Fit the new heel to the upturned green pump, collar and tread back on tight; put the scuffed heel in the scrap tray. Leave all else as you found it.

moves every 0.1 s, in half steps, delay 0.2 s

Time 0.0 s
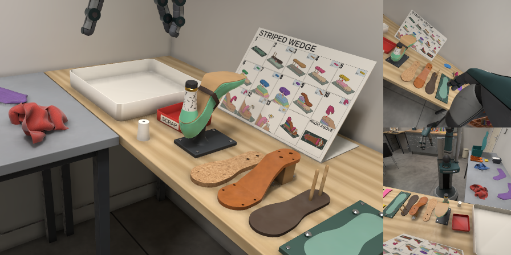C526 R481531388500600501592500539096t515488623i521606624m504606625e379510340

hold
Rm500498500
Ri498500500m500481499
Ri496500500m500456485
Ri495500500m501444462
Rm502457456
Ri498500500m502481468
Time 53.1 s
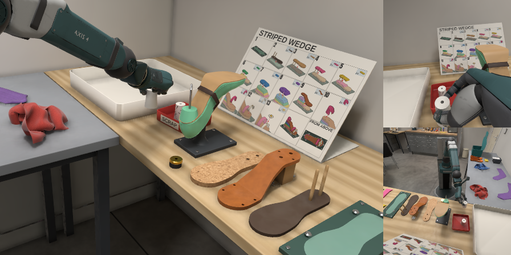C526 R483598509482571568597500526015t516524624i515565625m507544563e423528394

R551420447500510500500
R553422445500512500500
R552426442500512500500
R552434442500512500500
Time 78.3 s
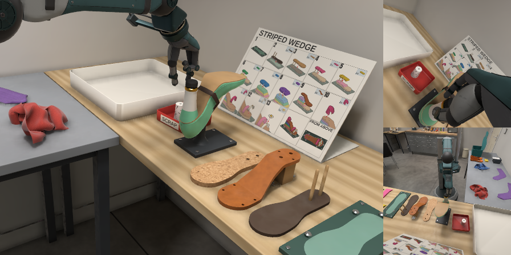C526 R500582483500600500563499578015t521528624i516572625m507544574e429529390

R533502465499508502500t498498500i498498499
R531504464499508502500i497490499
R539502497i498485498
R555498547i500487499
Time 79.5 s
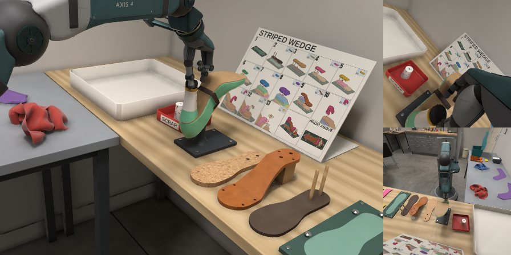C526 R509583489500600500564500577033t503510624i515571626m507544574e436539397

R461496438500502500500t501506499
R493496459500504500500t496498500
R521504481499504502500t494495501
R531502479499506502500i499497499
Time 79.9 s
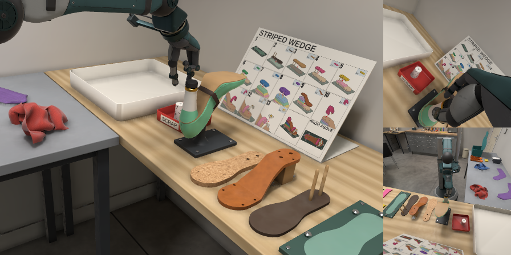C526 R500582484501600501563499578015t521527624i515572626m507544574e429529390

R532502467499508502500i498496499
R530502462499508502500t499499500i498490499
R536500492i499485499
R554500544i500485499
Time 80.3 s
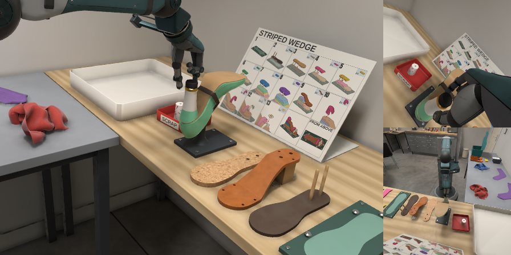C526 R505583480500600500566500575025t516523625i515582626m507544574e430528388

R546504560500498500500i500494499
R510506538i500501500
R477496520501496498500i500504501
R472498523501494498500t505505500
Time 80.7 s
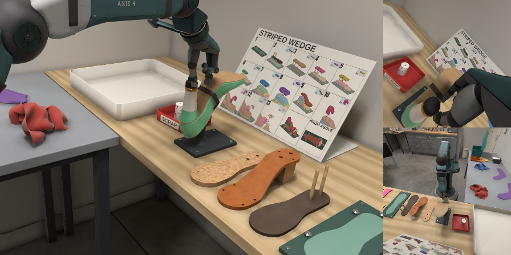C526 R513583486500600499566501575022t512518625i515567625m507544574e438539396

R472500529500494500500t510506500i500502500
R475498532t515511500
R466500505502498501500t517517500
R451500458t510520498i500501500
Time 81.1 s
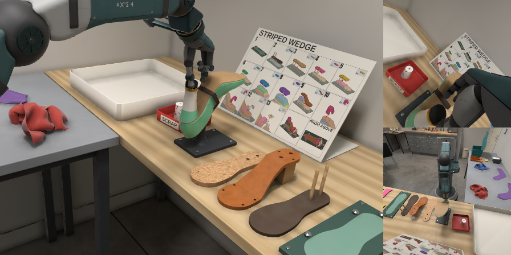C526 R509583489500600500564500577032t504510624i515571626m507544575e436539397

R460496436t501507499
R491496458500502500500t496498500
R521506481499504502500t495495501
R532502478499506502500i499497500
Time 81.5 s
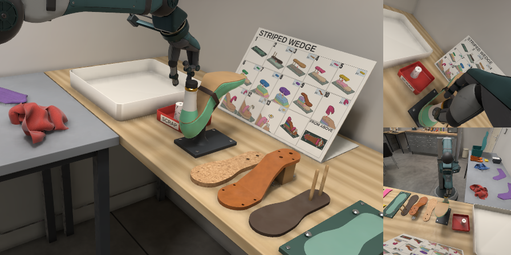C526 R500582484501600501563499578016t521527624i515572625m507544575e429529390

R533502468499508502500i498496499
R530502462499508502500t499499500i498489499
R527502481i499485499
R528498516i501486499
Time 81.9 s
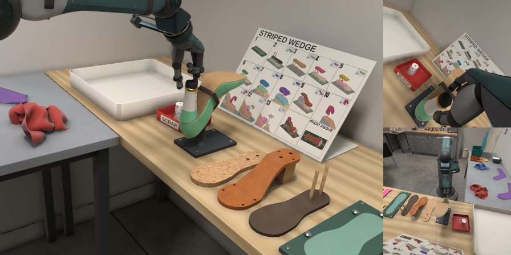C526 R505583480500600500566500575025t516523624i514581626m507544575e430528388

R526502528i501494499
R514502517i501501500
Ri500504500
Ri500504501
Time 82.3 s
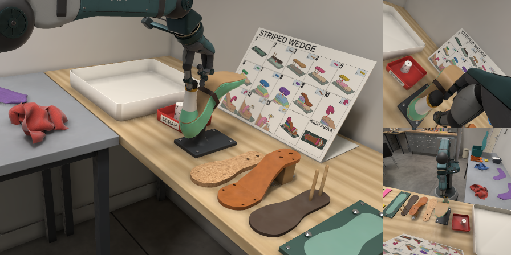C526 R510583481500600500567500574018t515522624i515567625m507544574e434533391

R500502500
hold
R504500501
R518500518
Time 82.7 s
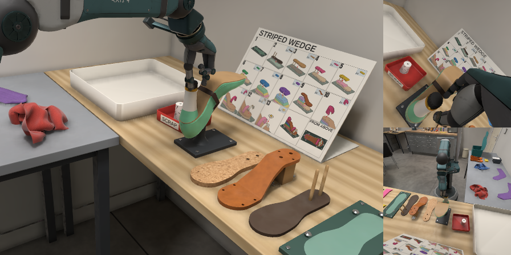C526 R510583482500600500567500574020t515522624i515571626m507544574e434533392

R525500532
R506502529500498500500
R484500518501496498500
R473498519501496498500
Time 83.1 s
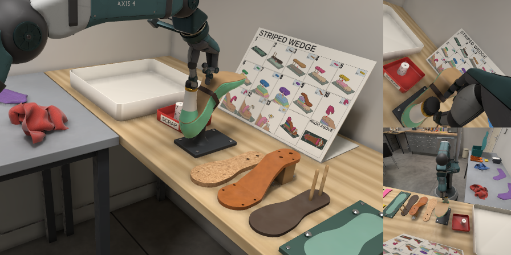C526 R513583485500600500567500574022t514520625i515571626m507544574e438539395

R474500525500496500500t509504500
R473500532500496500500t514506501
R469500524500496500500t519512501
R455498485t519520500
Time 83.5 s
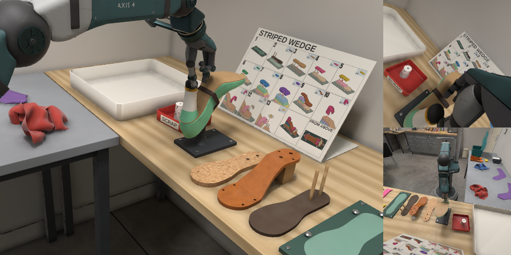C526 R509583488500600499564500577031t502511623i515571626m507544574e436540398

R450500444t510518498
R473494442501502498500t498502499
R508500470500504500500t494496500
R528504482499506502500t493494501i499498499
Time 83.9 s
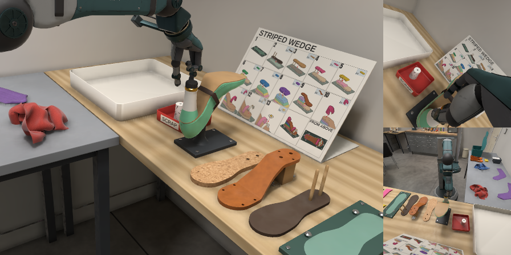C526 R501583486500600500563500578016t522526624i515571626m507544574e430531392

R533502471499508502500i498498499
R533502462499508502500i498495499
R533502471499506502500i498487499
R545500518i500485499
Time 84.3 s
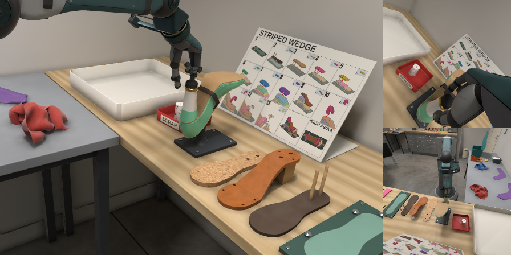C526 R503583482501600500565499576025t516523625i517582626m507544574e430529389

R553500558i500489498
R529506552500498500500i500499500
R492502528501496498500i500503500
R472498521501494498500i500504501
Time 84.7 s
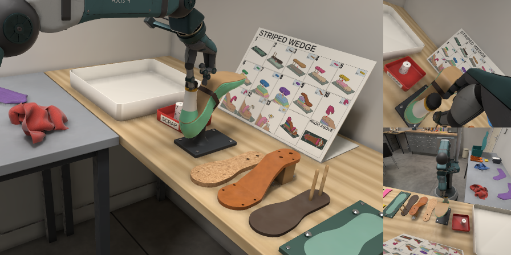C526 R512583484500600500567500574019t515522625i515568625m507544574e437537394

R472502526t507505499
R474500530500496500500t513508500
R472500523500496500500t517514500
R458500485t517521499
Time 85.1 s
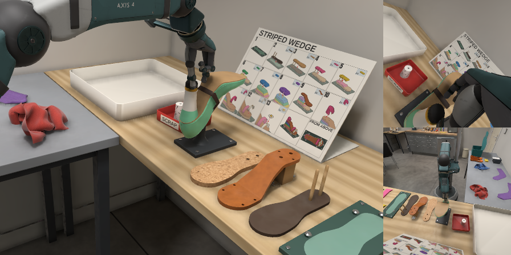C526 R510583488500600500564500577030t503512624i515571625m507544574e436539397

R450500444t508517498
R473494442501502498500t499501500
R508500470500504500500t494496501
R528504482499506502500t494494501
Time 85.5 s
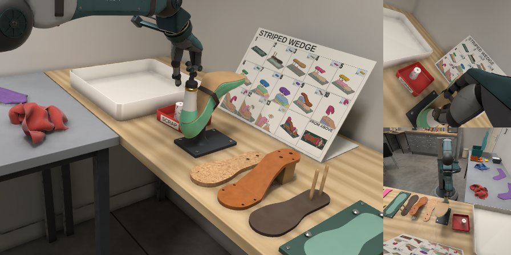C526 R501583486500600500562500578015t521527623i515571626m507544574e430531392

R535502472499508502500
R534502464499508502500
R533502471499506502500i498488498
R546500514i499484498
